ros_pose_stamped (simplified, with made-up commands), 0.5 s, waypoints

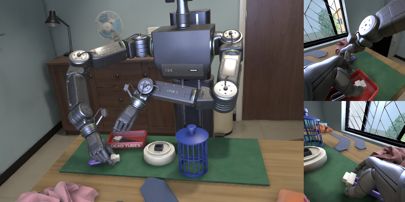R 582 -164 801, -21 47 -86, 91 40 -1, 27, tips 13 12 105, 13 67 105, 5 37 63, -8 34 55, -18 33 50. L 462 -191 852, -3 -52 -85, -100 5 0, 26, tips 12 -13 105, 12 -66 105, 5 -36 62, -8 -33 56, -18 -33 50. Camera 1291 283 1357, -86 -33 -39, -32 94 -9
right_pose: {position: {x: 0.5816, y: -0.1637, z: 0.8013}, orientation: {x: -0.526, y: -0.807, z: -0.145, w: 0.227}}
right_gripper: {position: 0.0275}
right_thumb: {thumb_x: 0.0127, thumb_y: 0.0119, thumb_z: 0.1045}
right_index: {index_x: 0.0128, index_y: 0.0674, index_z: 0.1054}
right_middle: {middle_x: 0.0052, middle_y: 0.0366, middle_z: 0.0628}
right_ring: {ring_x: -0.0082, ring_y: 0.0338, ring_z: 0.0553}
right_little: {little_x: -0.0176, little_y: 0.0328, little_z: 0.0500}
left_pose: {position: {x: 0.4622, y: -0.1905, z: 0.8522}, orientation: {x: 0.664, y: -0.697, z: 0.186, w: 0.196}}
left_gripper: {position: 0.0257}
left_thumb: {thumb_x: 0.0123, thumb_y: -0.0126, thumb_z: 0.1046}
left_index: {index_x: 0.0124, index_y: -0.0656, index_z: 0.1052}
left_middle: {middle_x: 0.0053, middle_y: -0.0362, middle_z: 0.0624}
left_ring: {ring_x: -0.0084, ring_y: -0.0335, ring_z: 0.0556}
left_little: {little_x: -0.0180, little_y: -0.0329, little_z: 0.0503}

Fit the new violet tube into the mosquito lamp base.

right_pose: {position: {x: 0.5817, y: -0.1635, z: 0.8012}, orientation: {x: -0.526, y: -0.807, z: -0.145, w: 0.226}}
right_gripper: {position: 0.0093}
right_thumb: {thumb_x: 0.0127, thumb_y: 0.0252, thumb_z: 0.1046}
right_index: {index_x: 0.0128, index_y: 0.0539, index_z: 0.1054}
right_middle: {middle_x: 0.0052, middle_y: 0.0366, middle_z: 0.0629}
right_ring: {ring_x: -0.0083, ring_y: 0.0335, ring_z: 0.0554}
right_little: {little_x: -0.0174, little_y: 0.0321, little_z: 0.0492}
left_gripper: {position: 0.0261}
left_thumb: {thumb_x: 0.0126, thumb_y: -0.0120, thumb_z: 0.1045}
left_index: {index_x: 0.0125, index_y: -0.0657, index_z: 0.1052}
left_middle: {middle_x: 0.0053, middle_y: -0.0367, middle_z: 0.0619}
left_ring: {ring_x: -0.0084, ring_y: -0.0334, ring_z: 0.0556}
left_little: {little_x: -0.0176, little_y: -0.0327, little_z: 0.0497}
